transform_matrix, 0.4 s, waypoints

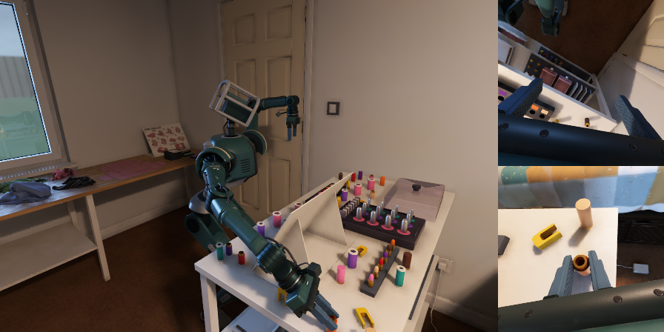R 616 -661 35, 75 0 -66, -1 -100 -1, 23. L 251 370 278, 0 0 -100, 0 100 0, 110. Base. Camera 649 -1223 603, -38 88 -30, 92 39 -3
right matrix: 0.664 -0.006 0.748 0.616 -0.011 -1.000 0.001 -0.661 0.748 -0.009 -0.664 0.035; gripper: 0.023
left matrix: -1.000 -0.001 0.002 0.251 -0.001 1.000 0.000 0.370 -0.002 0.000 -1.000 0.278; gripper: 0.110
base: 0.000 0.000 0.000

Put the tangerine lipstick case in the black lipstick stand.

right matrix: 0.664 -0.006 0.748 0.616 -0.010 -1.000 0.001 -0.661 0.748 -0.008 -0.664 0.056; gripper: 0.013
